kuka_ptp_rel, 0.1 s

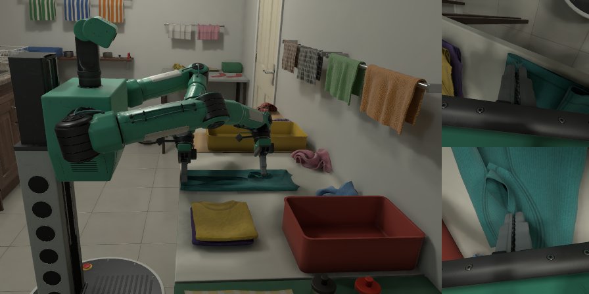R joints 100 -16 -125 47 -76 99 -124, 674 33 32, 0 -57 -82, 0 82 -57, 2. L joints 103 29 -115 134 -108 35 -68, 368 -31 32, 1 -58 -81, 0 81 -58, 4. Torso joints 504. Base. Camera 372 -1257 610, 9 93 -34, 100 -9 3

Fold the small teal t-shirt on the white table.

R: PTP_REL {A1 0.14, A2 0.26, A3 0.03, A4 0.55, A5 0.02, A6 -0.09, A7 0.25}
R: GRIP(3.3)
L: PTP_REL {A1 -0.10, A2 -0.20, A3 0.13, A4 0.02, A5 -0.24, A6 0.13, A7 0.36}
